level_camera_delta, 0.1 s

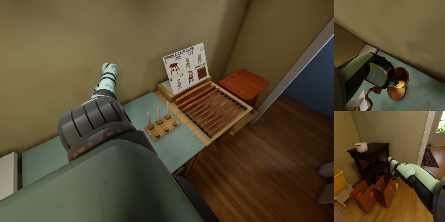R 646 448 -482, 56 67 49, 65 0 -76, 0, tips 54 81 67, 19 68 88, 4 70 94. L -410 583 611, 0 100 -3, 95 1 31, 24, tips 13 -21 105, 20 -58 105, 6 -58 105. Base. Head 54 50. Camera 785, 0 77 64, 100 0 0

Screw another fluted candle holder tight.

R500500500t500500500i500500500m500500500 L500501501500521500486t501489498i499505499m500504499 B500500500 E500500
